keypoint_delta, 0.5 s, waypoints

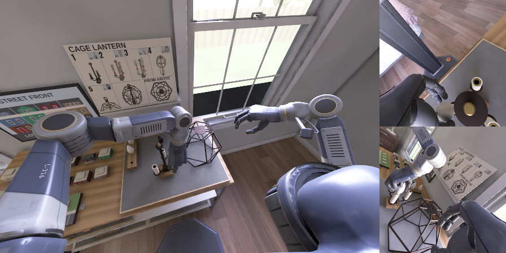R 221 392 348, -32 94 14, -86 -35 37, 36, tips 15 21 124, 23 72 125, 6 72 125, -10 40 66, -21 39 59. L -79 533 282, -15 93 33, -1 -34 94, 39, tips 16 -19 124, 24 -73 125, 6 -74 125, -10 -42 58, -22 -40 52. Base. Camera 705, 0 74 68, 100 0 0

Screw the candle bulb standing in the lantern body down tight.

R500500500496498501503501498t500500500i500500500m500500500r500500500l500500499 L528500537394497405497502458t500500500i500500500m500500500r500501506l501501506 B500500500
